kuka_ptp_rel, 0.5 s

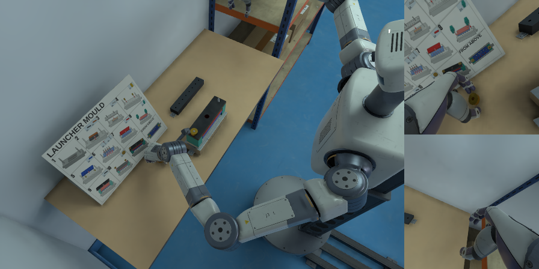R joints 111 70 -90 97 71 -86 50, 570 -440 322, 0 0 -100, 91 -42 0, 67, tips 15 6 124, 24 88 125, 7 88 125, -10 40 66, -21 39 60. L joints 66 39 -78 81 50 -54 40, 675 195 17, -1 0 -100, -98 17 1, 41, tips 15 -19 124, 23 -75 125, 7 -75 125, -10 -40 66, -21 -39 59. Torso joints 660. Base. Camera 324 591 1045, 19 -48 -86, -93 -37 0

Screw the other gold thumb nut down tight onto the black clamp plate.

R: GRIP(66.7)
L: PTP_REL {A1 -0.06, A2 -0.01, A3 -0.01, A4 0.01, A5 -0.07, A6 0.03, A7 0.05}
L: GRIP(15.7)
L: SET_thumb({thumb_x -0.1, thumb_y -13.8, thumb_z 0.1})
L: SET_index({index_x 0.0, index_y 13.1, index_z 0.0})
L: SET_middle({middle_x -0.1, middle_y 13.8, middle_z 0.0})
